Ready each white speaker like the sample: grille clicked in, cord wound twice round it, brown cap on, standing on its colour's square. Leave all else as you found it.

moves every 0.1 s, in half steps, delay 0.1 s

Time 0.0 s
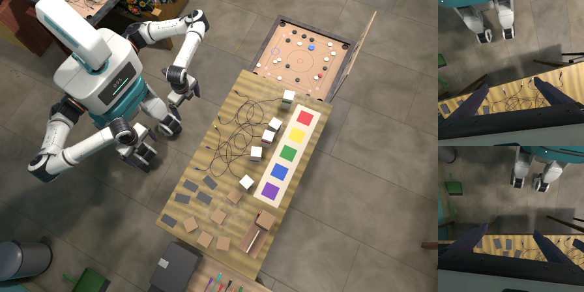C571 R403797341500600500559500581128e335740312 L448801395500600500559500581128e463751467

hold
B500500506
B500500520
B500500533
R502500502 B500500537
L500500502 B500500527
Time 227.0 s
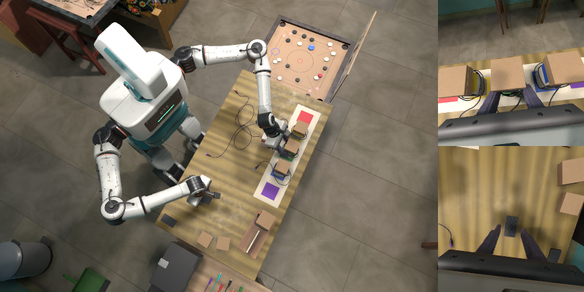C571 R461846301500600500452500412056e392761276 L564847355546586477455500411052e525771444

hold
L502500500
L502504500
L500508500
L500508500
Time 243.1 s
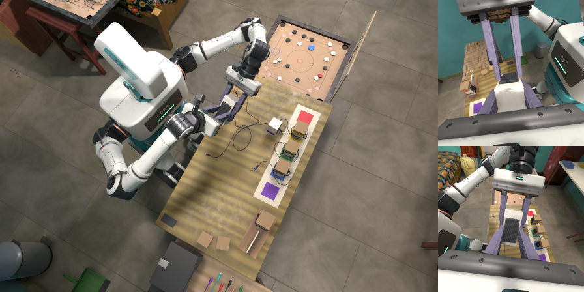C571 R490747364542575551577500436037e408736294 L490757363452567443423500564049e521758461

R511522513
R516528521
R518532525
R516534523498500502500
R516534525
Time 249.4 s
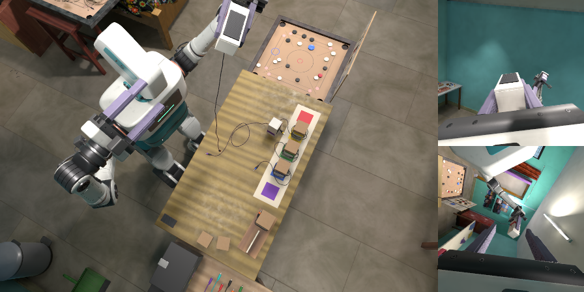C571 R451661336564500577475405521084e392735287 L499648363475501403409466524049e500719448

hold
R500500500
hold
hold
hold
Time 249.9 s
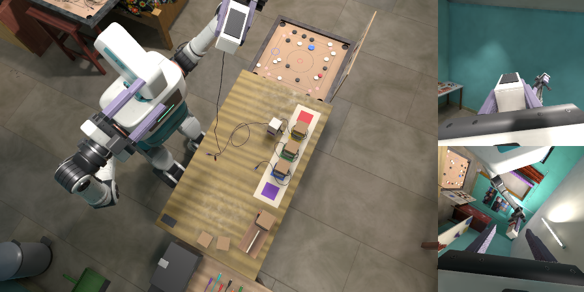C571 R451661336564500577469408525084e393735287 L499647363475500403409466523049e499718448

hold
hold
hold
L492502503500502502500
L482506503500508506500
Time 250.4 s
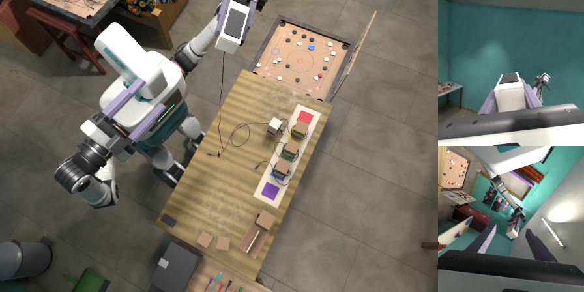C571 R451661336564500577469408525084e393735287 L499648363475500403409466523049e499718448

L464512505501514510500e515516517
R500500500498500500500 L450520508501520512500e522524520
R502500506496500498500 L441524510501526516500e527532516
R507498514494500494500 L435526513501530518500
R512496525487500489500 L433528513501530518500
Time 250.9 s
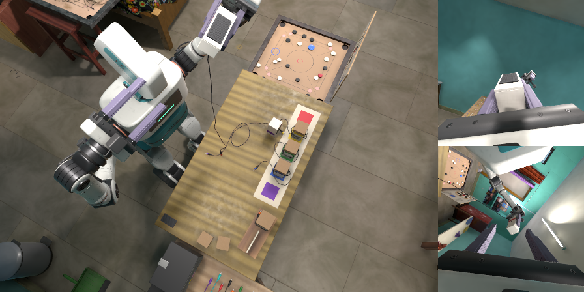C571 R452661337564501577468409527084e393735287 L487652365459497409419455538049e504724452

R515494537481498483500 L433526515501530518500
R517492547476498480500 L439524514501528516500
R520494551474498480500 L447520512503524514500
R522494551472498478500 L462514507503516510500
R522492551472500478500 L476508504500510504500
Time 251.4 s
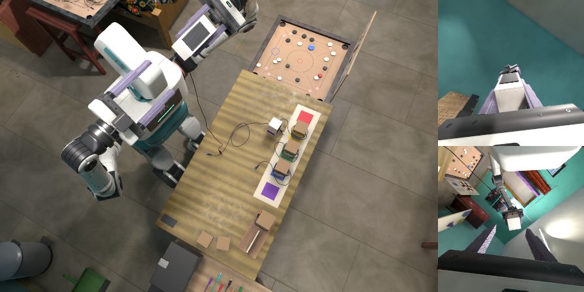C571 R457660350563506577451426546084e398729294 L470659368438490422439443556049e512734454

R519492547476500480500
R517494541479498482500 L498500502
R512496529485498487500
R507498516491500493500
R502498506
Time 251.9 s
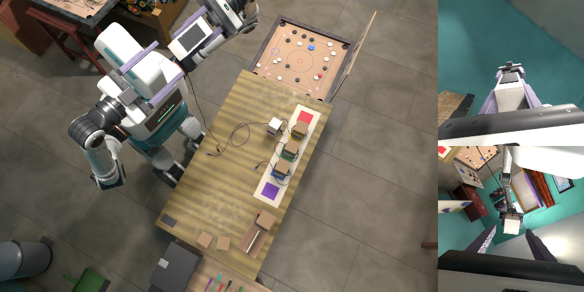C571 R461658359563511577442442557084e401724300 L468660369436490424441443557049e512734453

hold
R500500500500500500500
hold
hold
hold
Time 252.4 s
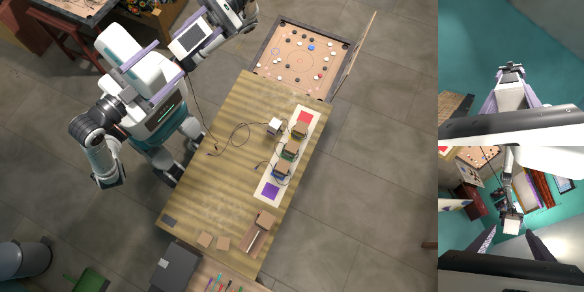C571 R461658360564511576441443557084e401724301 L468660369436490424441443557049e512734453

hold
hold
R505500508
R511502517
R522504528
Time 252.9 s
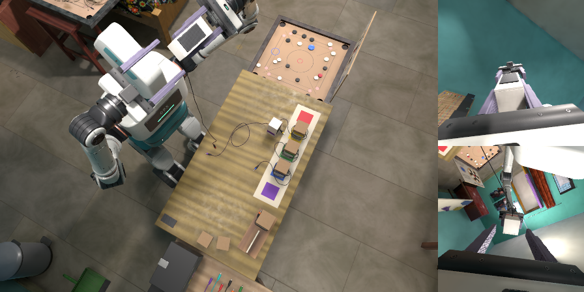C571 R462658361564511576441443557084e401724301 L468660369436490424441443557049e512734453

R529506534
R524504528
R515502519
R507500508
hold
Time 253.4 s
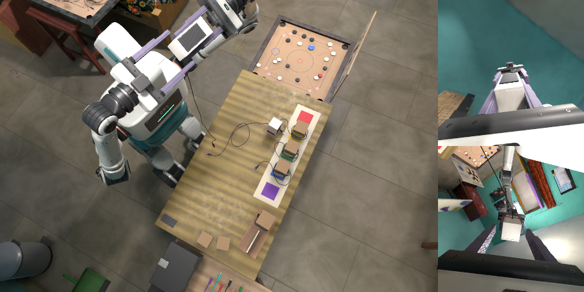C571 R468659368564511576441443557084e405723304 L468660369436490424441443557049e512734453

R500500500
R500500500500500500460
R500500500500500500460
R500500500500500500460
hold
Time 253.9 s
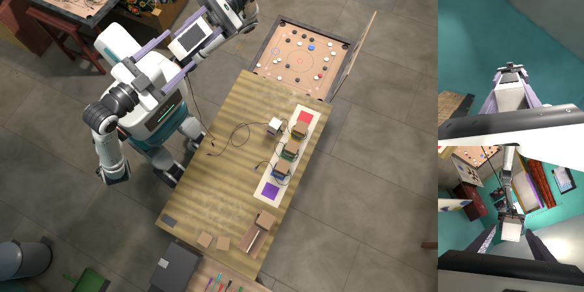C571 R468659368564511576441443557084e405723304 L468660369436490424441443557049e512734453

hold
R498500500500500500460
R500500500500500500460
R500500500500500500490
R500500500500500500490 L500498500500500502500
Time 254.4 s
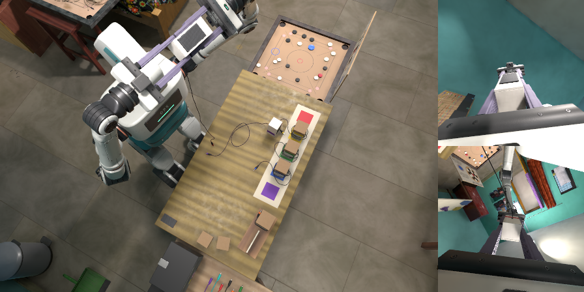C571 R468659368564511576441443557048e405723304 L468660369436490424441443557049e512734453

R500500500500500500490
hold
hold
hold
hold
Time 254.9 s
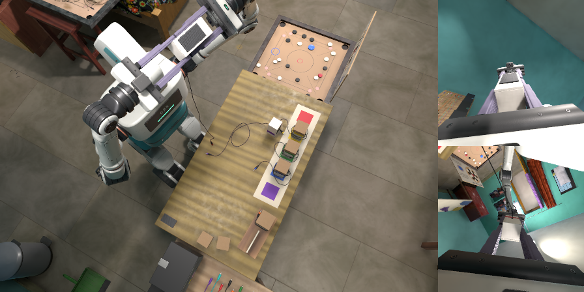C571 R468659368564511576441443557048e405723304 L468660369436490424441443557049e512734454

hold
hold
L500500500500500500535
hold
hold
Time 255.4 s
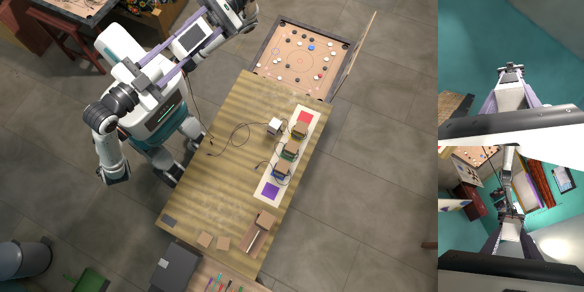C571 R468659368564511576441443557048e405723304 L468660369436490424441443557049e512734454

hold
R498498500
hold
R500498500506500504500 L507502510500500500540
R500498500513502515500 L524504528500500500540
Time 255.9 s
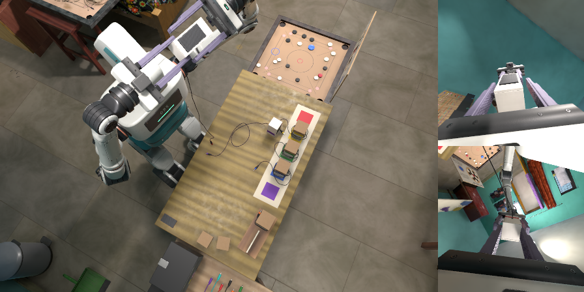C571 R468659368564511576441442557048e405723304 L468660369436490424441443557094e512734454

R500498500526506532500 L542506547500500500522
R500498502546508551500 L553506560
R500498500559510568500e483496493 L553506560
R500498498566510577500 L546506549
R498498500570512581500 L531504534496500496500
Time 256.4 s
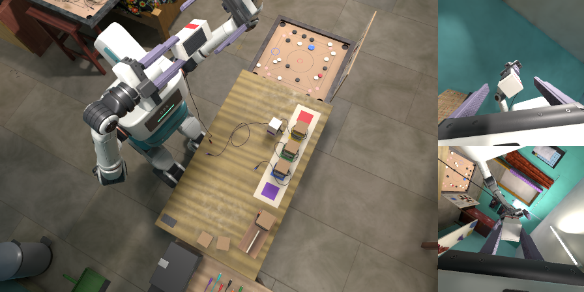C571 R468659368563512576488404524048e402722303 L482662384436489424441443557127e513739460

R498498500572514581500 L513502515489500487500
R498498500572512581500 L500500502478496472500
R500498498572512583500 L496500498463494455500e502500496
R500498498570512583500 L500500500447492440500
R500498500570512581500 L502500500441490430500
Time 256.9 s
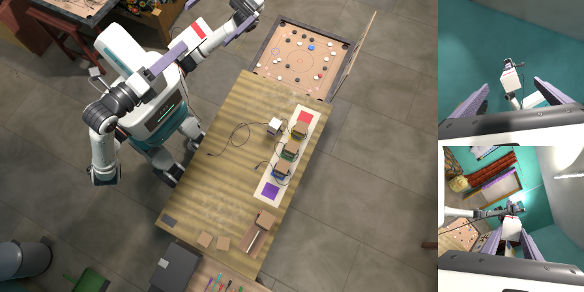C571 R468659368564511576555424466048e399721302 L483662386436489424428475564127e514740460

R500498500572512581500 L500500500436488424500
R500500500572512583500 L498500498434490423500
R500498500570512583500 L498500500434490423500
R500498500570512583500 L500500500436488422500
R500498500572512583500 L500500500436488422500e503502486
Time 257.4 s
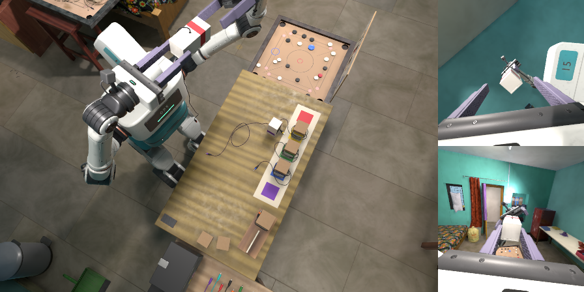C571 R468659368564511576575516435048e395719302 L483662386436489424437564544127e516742454

R498500500572512581500 L500500500434490425500
R498498500570512581500 L500500500436490424500
R500498500570512583500e476488506 L500500500436490422500
R500498500570512583500 L498500500434490423500
R500498498570514583500 L498500500434488425500
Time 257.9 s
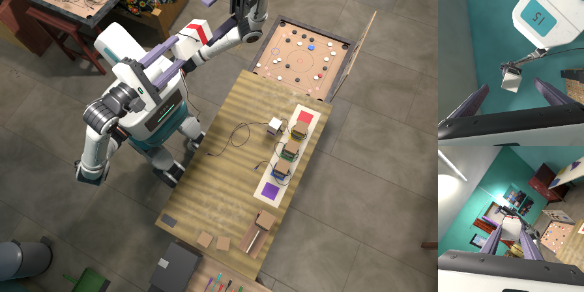C571 R468659368563511577513596476048e389717303 L483662386436489424508598479127e518743448

R500498498568512579500 L500500500438488426500
R500498500564512576500 L500500500445490432500e499498486
R498500500553510562500 L500500498456492447500
R498500502537506541500 L498500500471496466500
R500498502520502521500 L496498494485498481500
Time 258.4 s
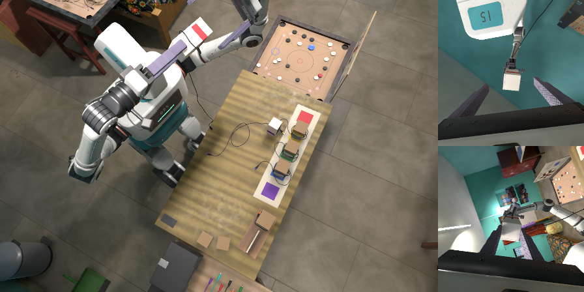C571 R468659368564511576455586525048e386715304 L483662386436489424555563445127e518743444

R502498498509502507500 L489496485
L482496479
L478498478500500500500
L483498483
L493500492
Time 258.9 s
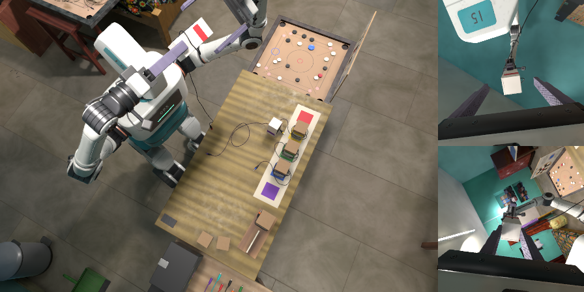C571 R468659368564511576450581530048e385715304 L479661381436489424559557443127e518743441

L500500498
hold
hold
hold
hold
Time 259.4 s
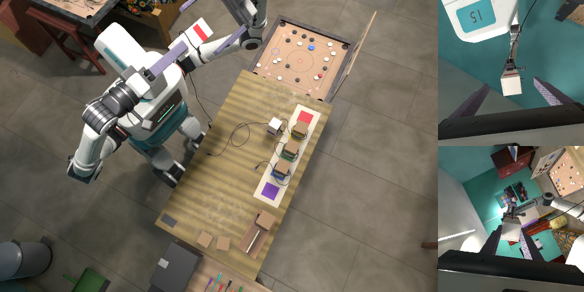C571 R468659368564511576450581530048e385715304 L479661381436489424559557443127e518743441

hold
hold
hold
hold
hold
